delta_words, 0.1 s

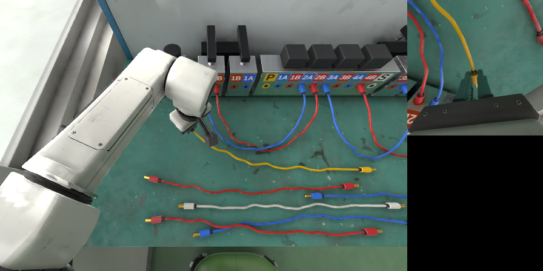R -43 463 226, -11 99 12, -74 0 -68, 15. Base. Head 0 67. Camera 544, 0 92 39, 100 0 0

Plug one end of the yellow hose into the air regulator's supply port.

R left 11 up 6 away 21 cw 9 close 15 B500500500
